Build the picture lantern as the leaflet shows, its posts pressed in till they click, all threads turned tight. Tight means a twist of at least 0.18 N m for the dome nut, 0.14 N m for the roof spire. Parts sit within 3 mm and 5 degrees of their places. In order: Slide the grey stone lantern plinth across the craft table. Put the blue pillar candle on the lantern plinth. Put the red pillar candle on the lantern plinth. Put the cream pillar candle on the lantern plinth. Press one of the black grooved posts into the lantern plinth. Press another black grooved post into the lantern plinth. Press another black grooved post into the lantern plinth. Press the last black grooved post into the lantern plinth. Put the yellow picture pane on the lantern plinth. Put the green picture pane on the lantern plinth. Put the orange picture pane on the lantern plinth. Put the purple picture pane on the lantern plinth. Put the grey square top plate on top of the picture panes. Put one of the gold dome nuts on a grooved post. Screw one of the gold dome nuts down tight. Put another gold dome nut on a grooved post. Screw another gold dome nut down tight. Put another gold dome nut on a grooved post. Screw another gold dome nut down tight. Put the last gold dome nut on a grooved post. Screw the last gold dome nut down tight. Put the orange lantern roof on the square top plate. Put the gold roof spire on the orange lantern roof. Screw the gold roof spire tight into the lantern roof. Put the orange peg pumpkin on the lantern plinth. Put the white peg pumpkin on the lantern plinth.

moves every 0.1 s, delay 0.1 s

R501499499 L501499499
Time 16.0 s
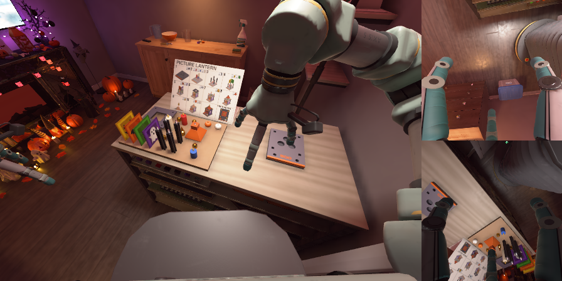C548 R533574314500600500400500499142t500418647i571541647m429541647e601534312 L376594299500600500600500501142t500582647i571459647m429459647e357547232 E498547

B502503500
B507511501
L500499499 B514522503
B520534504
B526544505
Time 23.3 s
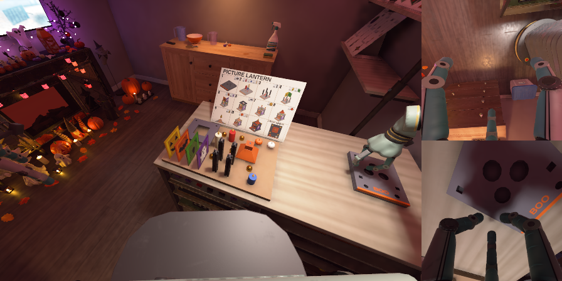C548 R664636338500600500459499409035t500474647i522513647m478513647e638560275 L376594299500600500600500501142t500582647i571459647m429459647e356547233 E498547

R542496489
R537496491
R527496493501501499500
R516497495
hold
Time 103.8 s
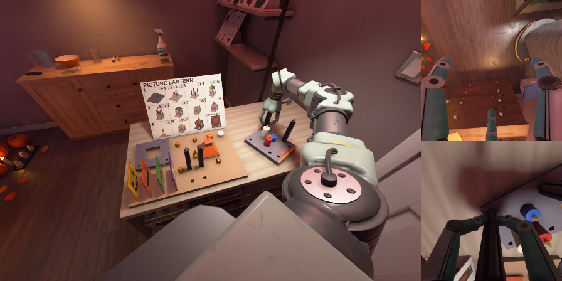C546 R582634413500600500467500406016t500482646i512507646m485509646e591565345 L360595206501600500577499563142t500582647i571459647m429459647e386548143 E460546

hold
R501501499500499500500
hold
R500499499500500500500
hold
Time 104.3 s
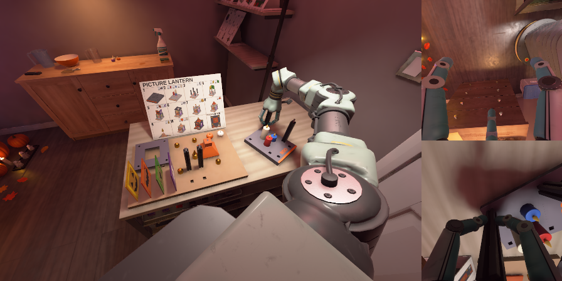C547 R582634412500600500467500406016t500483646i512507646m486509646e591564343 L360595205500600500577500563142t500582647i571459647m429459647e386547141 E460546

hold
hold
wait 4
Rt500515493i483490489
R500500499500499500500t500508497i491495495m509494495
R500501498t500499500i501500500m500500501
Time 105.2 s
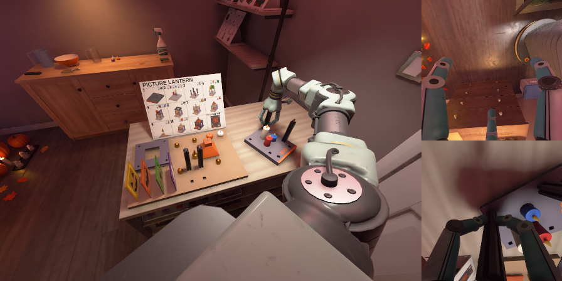C547 R582634412500600500467500406017t500483646i512507646m486509646e591564343 L360594205500600500577500563142t500582647i571459647m429459647e386547141 E460546

Rt500499500i501501500m499501500
R501499498t500497500i502501500m498501500
R501489499t500497499i503502499m497502499
R501475499t500494500i508505500m494503500
R500455499500500500500t500494499
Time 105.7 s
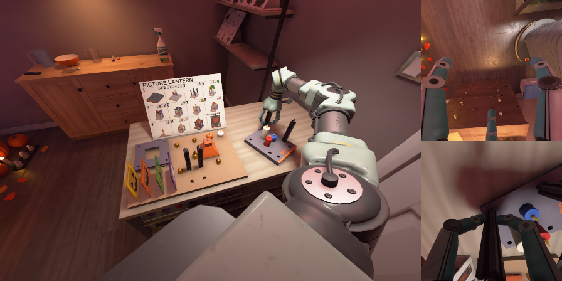C547 R582633412500600499468500405024t500478647i515509646m483511646e591564343 L360594205500600500577500563142t500582647i571459647m429459647e386547141 E460546

R500439498t500497500
R497430496500498500500t500499500
R492429493500495500500
R478441483500490500500
R464457473499485500500
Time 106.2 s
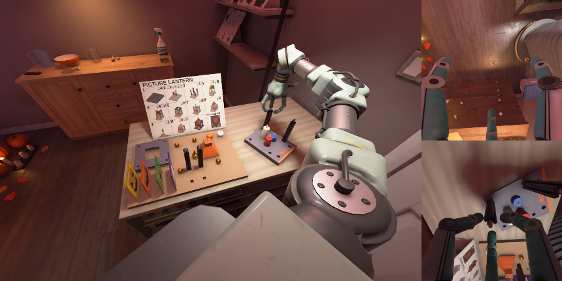C547 R580610411500600500470500405036t500474647i522513646m478513647e593557342 L360594205500600500577500563142t500582647i571459647m429459647e386547141 E460546

R451474464499481500500
R444486459499479500500
R441493456500479501500
R440498455500479501500
R440500455499479501500
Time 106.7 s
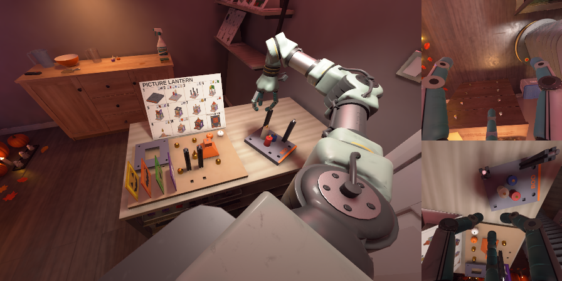C547 R561601398501600500495500400036t500474647i522513646m478513647e597554339 L360594205500600500577500563142t500582647i571459647m429459647e386547141 E460546

R440501455499478501500
R440501456499478501500
R440501456499478501500
R440501456500479500500
R440500456500479500500
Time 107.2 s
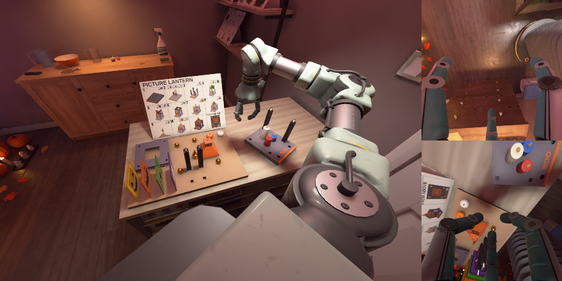C547 R537602381500600500524500403036t500474647i522513646m478513647e595555341 L360595205500600500577500563142t500582647i571459647m429459647e386547141 E460546

R440500456500479501500
R440500456499478501500e463501521
R441500456499478501500
R441501457500478501500
R441503456500479501500
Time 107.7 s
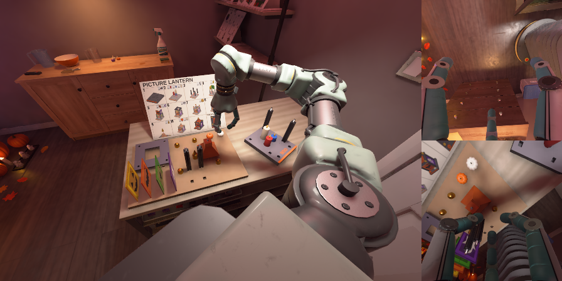C547 R514602365500600500551500414036t500474647i522513646m478513647e583556349 L360595205500600500577500563142t500582647i571459647m429459647e386547141 E460546

R443505458500479501500
R453510465500482500500
R465513474500486500500
R480512484
hold
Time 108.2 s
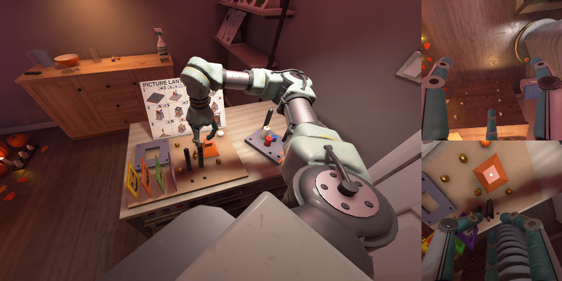C547 R494606352500600500570500429036t500474647i522513646m478513647e565558355 L360595205501600500577500563142t500582647i571459647m429459647e387547141 E460546

hold
hold
hold
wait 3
R502499501
hold
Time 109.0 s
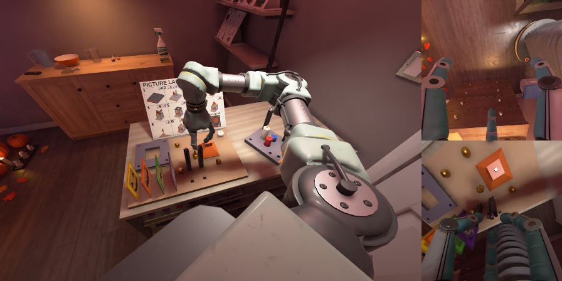C547 R493607350500600500571500430036t500474647i522513646m478513647e562560356 L360595205500600500577500563142t500582647i571459647m429459647e387547141 E460546

hold
hold
hold
R502514500
R502529500
R502547499
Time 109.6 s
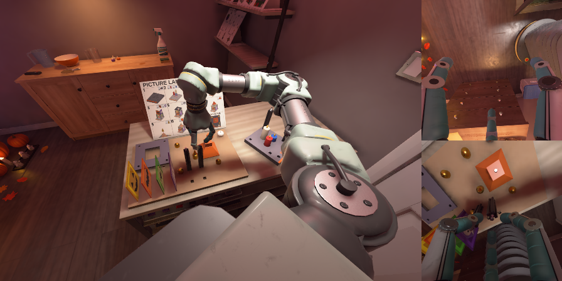C547 R493609351500600500571500430036t500474647i522513646m478513647e562560356 L360595205500600500577500563142t500582647i571459647m429459647e387547141 E460546

R502555500
R502557499
R501554500t500504500i497498500m504497500
R501543499t500505500i496498500m505497500
R501532499t500505500
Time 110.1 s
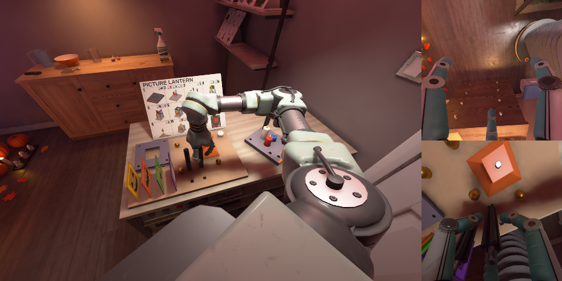C547 R493630351500600500571500430033t500476647i521512646m479512647e563570354 L360595205500600500577500563142t500582647i571459647m429459647e386547141 E460546

R501518499t500505500i496498500m505497500
Rt500505500i496498500m505497500
Rt500505500i496498500m505497500
Rt500500499i496497500m500499499
R502503500t500499499i496497500
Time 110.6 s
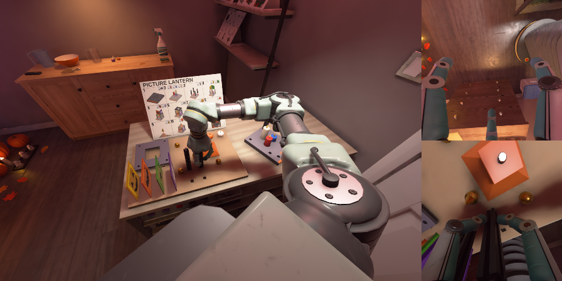C547 R493635351500600500571500430021t500481647i516510646m484510648e563574354 L360595205500600500577500563142t500582647i571459647m429459647e386547141 E460546

Ri496497500
Rt500508498i494497497m510494496
Rt500514495i487492492m517490492
Rt500518492i481489487m523486487
hold
hold
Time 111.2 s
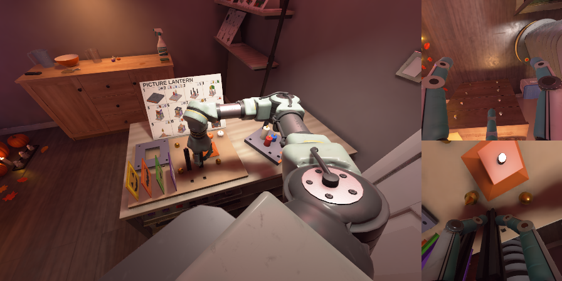C547 R493636351500600500571500430017t500483646i513508646m486510646e563574354 L360595205500600500577500563142t500582647i571459647m429459647e386547141 E460546

R502487499
R506473500499499500500
R522461504500496500500
R541458508500493500500t500511495i488494493m514489492
R560467512500491500500
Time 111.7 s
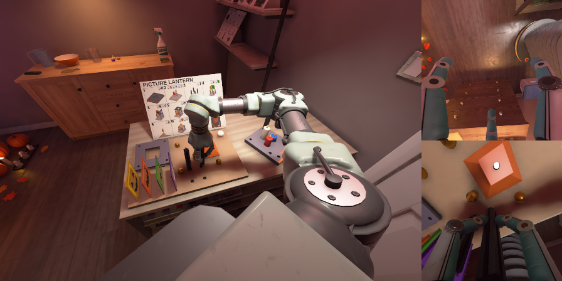C547 R496629351500600500572500431016t500483646i513507646m486510647e565571354 L360595205501600500577500563142t500582647i571459647m429459647e387547141 E460546

R570477514500490500500m514488491
R575487516500490500500
R576492517500490500500
R577495517499490500500
R577495516500490500500
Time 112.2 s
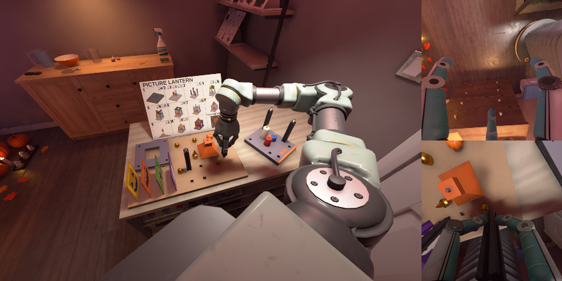C547 R522621357500600500581500441017t500483646i513507646m486510647e589562345 L360595205500600500577500563142t500582647i571459647m429459647e386547141 E460546

R577495516500490500500
R577495516500490500500
R577496516500490500500
R577497516500490499500
R577501516500490499500i488495494
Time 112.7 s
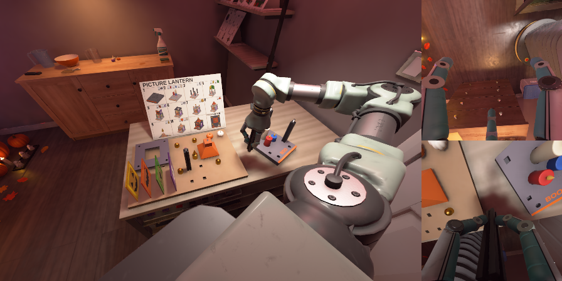C547 R551620363499600500588500452017t500483646i513507646m486510647e609554328 L360595205500600500577500563142t500582647i571459647m429459647e386547141 E460546

R574507515500490499500e524488467
R560516512501491500500
R543523508501493500500
R524520504501495500500t500513494i487494493m516487490
Rt500514493i486493492m517487489
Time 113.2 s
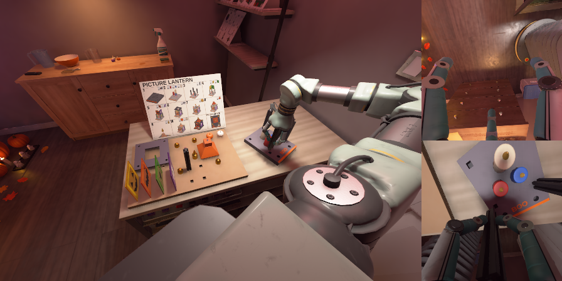C547 R575625368500600500593500463017t500483646i513508646m486510647e618550315 L359594205500600500578500563142t500582647i571459647m429459647e386548141 E460546

Ri485493491m518486488
Ri485493492
hold
hold
Rt501512494i489495494m515487490
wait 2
R499499499
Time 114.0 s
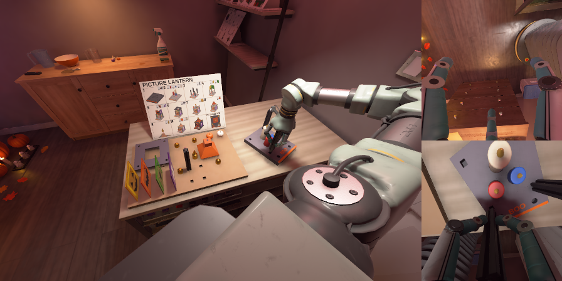C547 R577627368500600500594500465017t500483646i513508646m486509647e619549315 L359594205500600500577500563142t500582647i571459647m429459647e386548141 E460546

hold
hold
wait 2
R501504499
R502510499
R502510499
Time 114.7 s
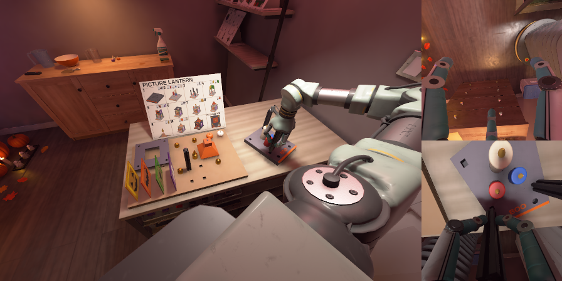C547 R577628368500600500594500465017t500483646i513508646m486509647e619550315 L359594205500600500577500563142t500582647i571459647m429459647e386548141 E460546

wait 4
R500499499
Rt501513494i489496495
R500501499
R501503499
R501505499
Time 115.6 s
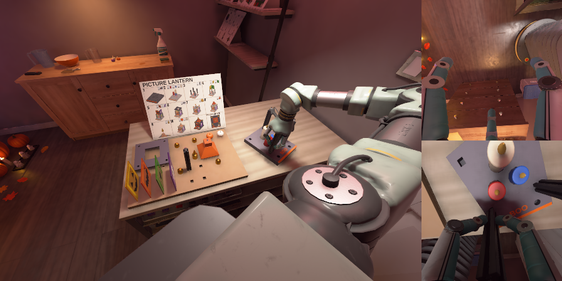C547 R577630368500600500594500465017t500483646i513508646m486509647e618550315 L359594205500600500577500563142t500582647i571459647m429459647e386548141 E460546

R501506499
R500507499
R500507499
R500507499
R501506499
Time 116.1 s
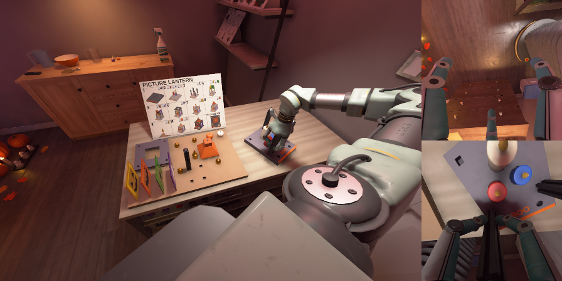C547 R577633368500600500594500465017t500483646i513508646m486509647e618550316 L359594205500600500577500563142t500582647i571459647m429459647e386548141 E460546

R500499499t501514493i488494493m517486488
R501498499t501515493i487494493m518485488
Rt501515493
Rt501515493
Rt501515493
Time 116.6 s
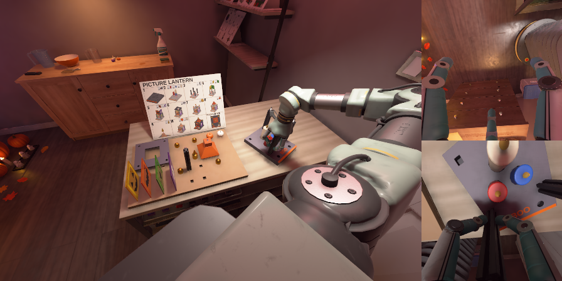C547 R577633368500600500594500465017t500483646i513508646m486509647e618550316 L359594205500600500577500563142t500582647i571459647m429459647e386548141 E460546

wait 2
R501501499
R501503499
R501505499
R501508499t501516491i486493492m520485486
R501510499t501517491i484493491m521484485
R501512500t501517491
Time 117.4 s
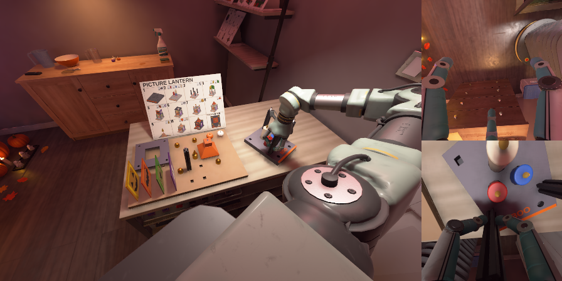C547 R577634369500600501594500465017t500483646i513508646m486510647e618550317 L360595206500600500577500563142t500582647i571459647m429459647e386548142 E460546

R501514499t501517491
R501516499499500500500t500516492i483489488m521486487
R501500500
R501500500499500500500
hold
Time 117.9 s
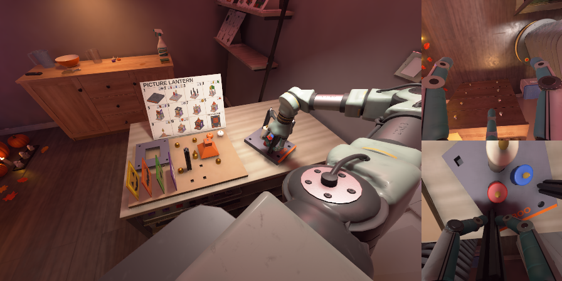C546 R577634370500600500593500464016t500483646i513508646m487510647e618551318 L360595206501600500577499563142t500582647i571459647m429459647e386548143 E460546

hold
hold
hold
R501499499
hold
hold
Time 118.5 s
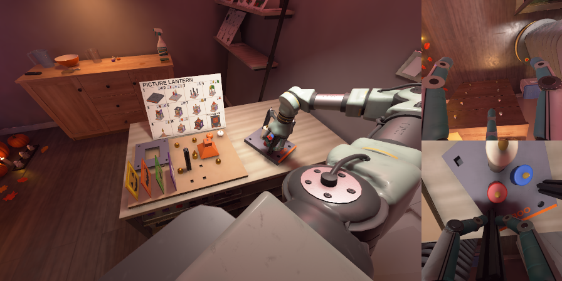C547 R577634369500600500593500464016t500483646i513508646m486510647e618550317 L359595206500600500577500563142t500582647i571459647m429459647e386548142 E460546

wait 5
Rt500514493i485491491m518488489
R501501499t500506497i494496496m508495496
Rt500499500i501500500m499500500
R501498499t500498500i502501500m498501500
R501487499t500497500i502501500m498501500
R501473499t500497500i503502500m497502500
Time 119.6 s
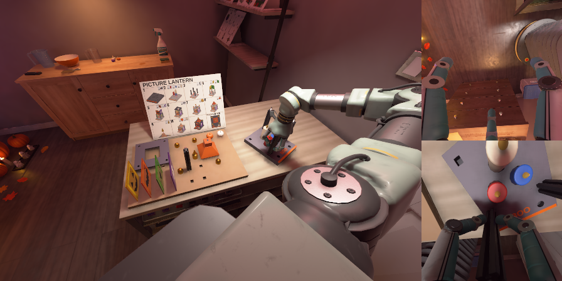C547 R577634369500600500593500464021t500480647i515508646m484511647e618550316 L359594205500600500577500563142t500582647i571459647m429459647e386548142 E460546

R500453499t500493500i507504500m494503500
R499438499m494502500
R495429498500501500500t500497500
R488430496500502500500e500493499
R471443492500504500500e493501511
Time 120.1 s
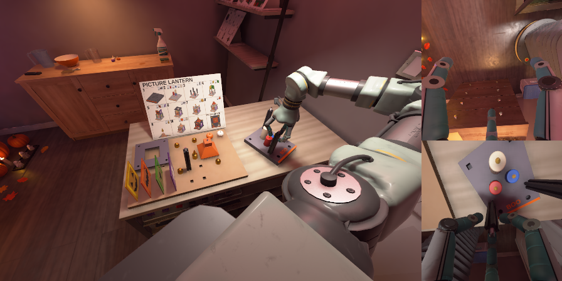C547 R577614368500600500593500464035t500474647i521512646m478513647e619547313 L359594205500600500577500563142t500582647i571459647m429459647e386548141 E460546

R453459488499506500500i501501500
R438476485499508500500
R430487483499509500500
R427495482500509500500
R427499481500509500500
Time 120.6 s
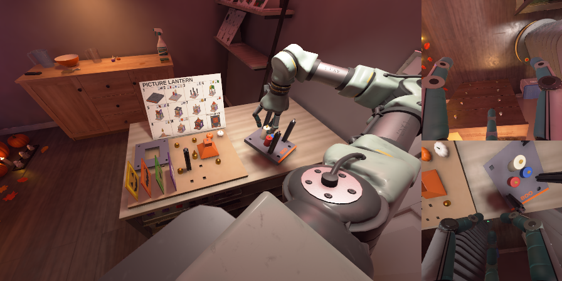C547 R557601364500600500590500456036t500474647i522513646m478513647e614549321 L359594205500600500577500563142t500582647i571459647m429459647e386548141 E460546

R427500481500509500500
R427500482500509501500
R426500482500509501500
R426501482500508501500
R426501482500508500500
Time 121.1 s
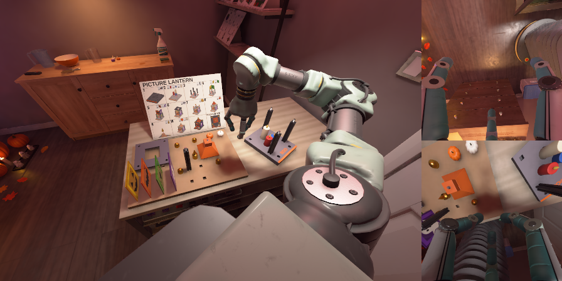C547 R528602358500600500584500445036t500474647i522513646m478513647e597558339 L360594205500600500577500563142t500582647i571459647m429459647e386548141 E460546

R427500482500508500500
R427500482500509500500e425507531
R427501482500509501500e425502525
R427502481500509501500e425498520
R430504482500508501500e426499514
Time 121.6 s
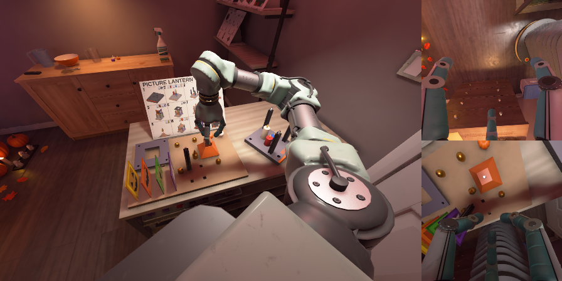C547 R500602352500600500577500436036t500474647i522513646m478513647e570563354 L360594205500600500578500563142t500582647i571459647m429459647e386547141 E460546

R442510485500507500500e439503509
R457514489500505500500
R475513493
R489507496500502501500
hold
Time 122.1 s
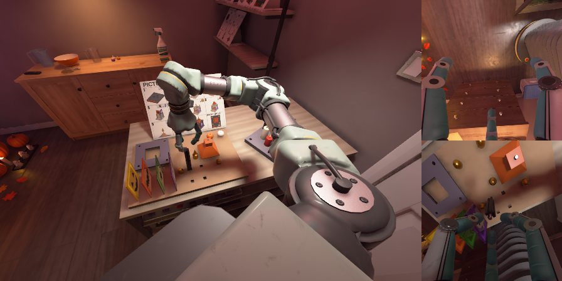C547 R480606347501600500572499430036t500474647i522513646m478513647e548565358 L360595205501600500577500563142t500582647i571459647m429459647e387547141 E460546

hold
hold
R501499500
hold
hold
R502499501
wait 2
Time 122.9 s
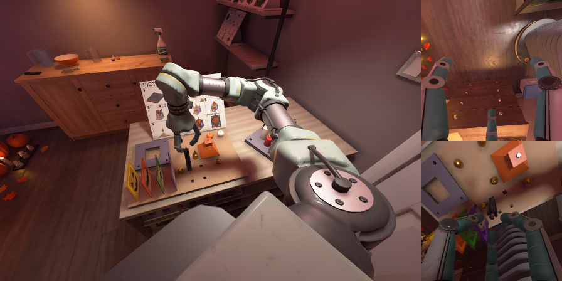C547 R479607347500600500571500430036t500474647i522513646m478513647e547566358 L360594205500600500577500563142t500582647i571459647m429459647e387547141 E460546

hold
hold
R502514500
R502529500
R502546499
R502555500
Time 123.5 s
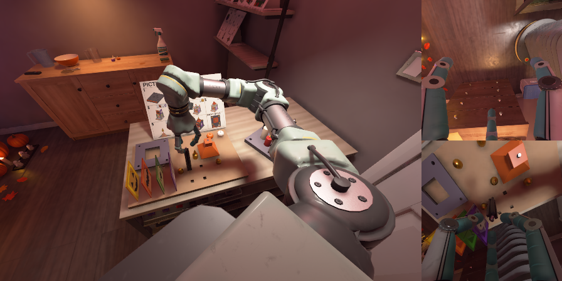C547 R480610347500600500571500430036t500474647i522513646m478513647e548567358 L360594205500600500577500563142t500582647i571459647m429459647e387547141 E460546

R502557500
R502554500t500504500i497498500m504497499
R502543499t500505500m505497499
R501532499t500505500m505497500
R501518499t500505500i496498500m504497500
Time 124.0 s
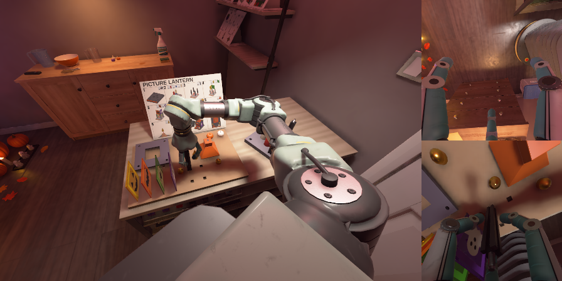C547 R480631347500600500571500430031t500477647i521512646m480512647e550580355 L360594205500600500577500563142t500582647i571459647m429459647e387547141 E460546

R501509499t500505500i497498500m504498500
Rt500503500i496498500m505497500
Rt500499500i496498500m500499500
Ri496498500
R502502500i496498500m499500499
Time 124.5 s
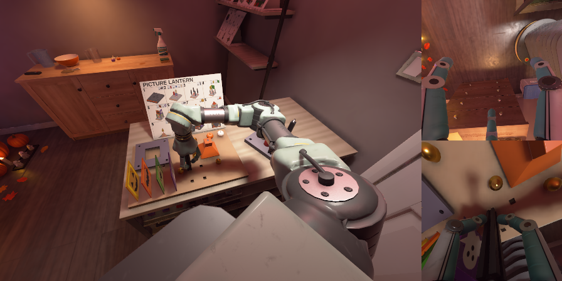C547 R480635347500600500571500430022t500481647i516510646m484510647e550582354 L360594205500600500577500563142t500582647i571459647m429459647e387547141 E460546

Ri496497500
Rt500505498i497498498m506497498
Rt500511496i489493494m513492494
Rt500516492i482490488m520488488
Rt500516492i481489488m520488488
hold
R501499500
R501488500m518487489
R502474500
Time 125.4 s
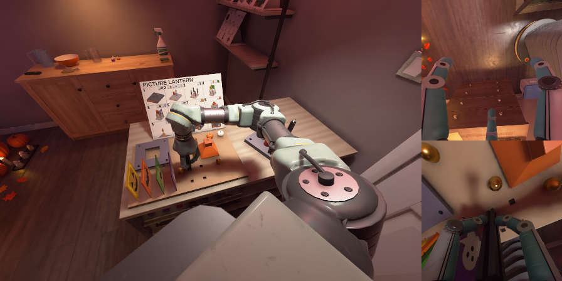C547 R480635347500600500571500430016t500483646i512507646m486510646e550582354 L360594205500600500577500563142t500582647i571459647m429459647e386547141 E460546

R505455502500497500500t500512494i485492491m516488490e500475507
R511442505500495500500t500510495i488494493m513490492e506466508
R523440512500493500500t500511495i487493493m514490492e516464506
R535446520500492500500t500513494i485492491m516489490
R548462527500492500500t500510495i488494493m513490492
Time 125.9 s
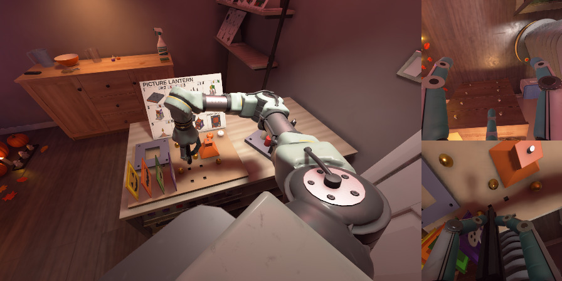C547 R482620349500600500574500433017t500482646i512507646m486509646e552573356 L360594205501600500577500563142t500582647i571459647m429459647e387547141 E460546

R556477532500492500500
R561491535500492500500
R563499536500492500500t500511495
R563505536500492500500
R563507536500492500500
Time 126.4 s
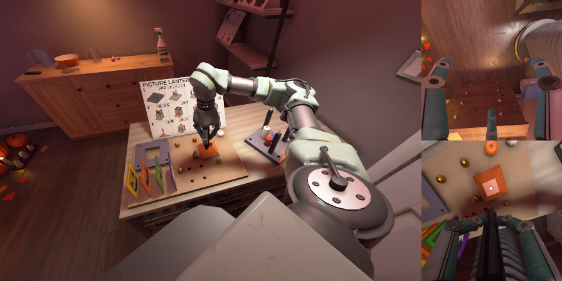C547 R502611360500600500581500441017t500482646i512507646m485509646e571564353 L360594205500600500577500563142t500582647i571459647m429459647e386547141 E460546

R563507536500492500500
R563507536500492500500
R563507536500492499500
R563507536501492499500
R563507536501492500500
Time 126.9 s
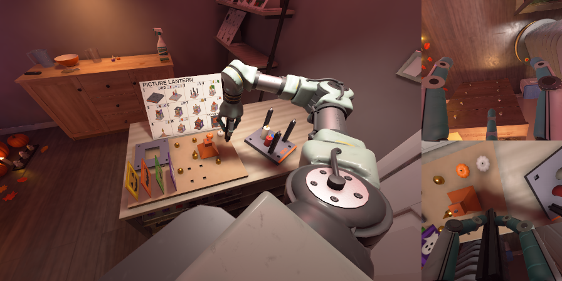C547 R526614374500600499587500450017t500482646i512507646m485509646e590561344 L360594205500600500577500563142t500582647i571459647m429459647e386547141 E460546

R563509536501492500500
R561514535500492500500
R558519533500492500500
R545525526500493500500
R531527517501494500500
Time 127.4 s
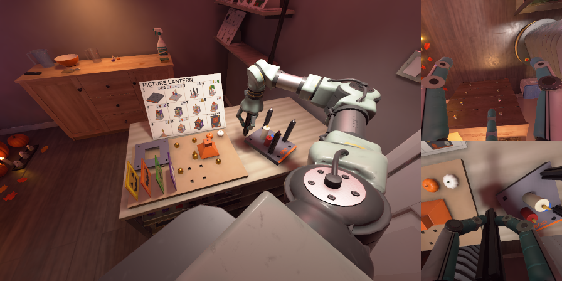C547 R550619388500600499592500460017t500482646i512507646m485509646e599559338 L360594205500600500577500563142t500582647i571459647m429459647e386547141 E460546

R517521508t500512495m515490491
Rt500513494i486492492m517489490
Rt500511495i489494494m514490492
hold
R500499499
